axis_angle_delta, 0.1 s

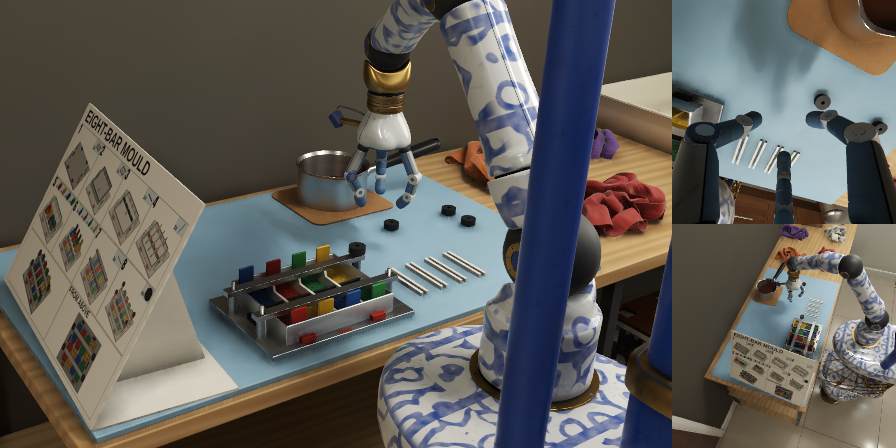R 531 -118 102, 0 -1 -100, -11 -99 1, 58, tips 0 -37 146, 32 18 146, -32 19 146. Base. Camera -595 789 701, 74 -53 -41, -57 -82 4

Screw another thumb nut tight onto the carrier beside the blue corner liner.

position: 2.3 -2.9 -0.7; rotation: 0.00 0.00 1.00 22.4; gripper: 5.8; thumb: 0.0 0.0 0.0; index: 0.0 0.0 0.0; middle: 0.0 0.0 0.0
base: 0.0 0.0 0.0
